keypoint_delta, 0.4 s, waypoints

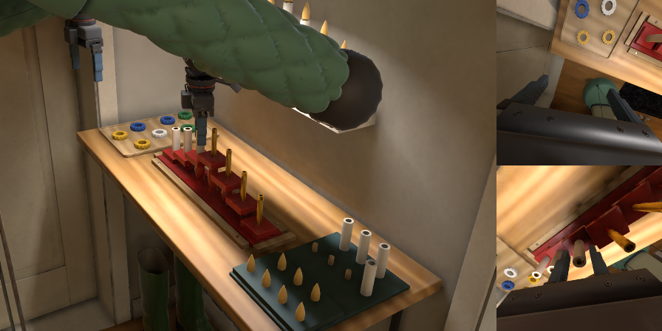R -86 554 1190, 0 100 0, 20 0 -98, 36. L -393 462 1363, 0 100 0, 66 0 -75, 110. Base. Camera 684, 2 47 88, 100 -5 0

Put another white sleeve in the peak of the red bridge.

R515474502500500500500501500 L500500500500500500500500500 B500500500
